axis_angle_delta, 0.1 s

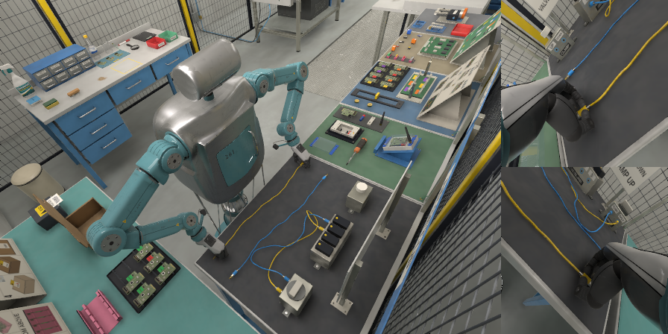R 206 -296 -4, -2 -7 -100, 99 12 -3, 0, tips 18 36 105, 19 56 107, 7 43 70. L 234 306 -4, -3 7 -100, -100 6 4, 0, tips 18 -36 105, 19 -56 107, 6 -43 70. Base. Camera 712 -499 1056, -49 46 -74, 77 62 -13

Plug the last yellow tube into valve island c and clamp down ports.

right position: 0.0 0.0 0.5; thumb: 0.3 1.8 -1.1; index: 0.4 -1.9 -1.2; middle: 0.0 0.0 -0.3
left position: 0.0 0.0 0.5; thumb: 0.3 -1.9 -1.1; index: 0.4 1.9 -1.3; middle: 0.0 0.0 -0.3
base: 0.0 0.0 0.0
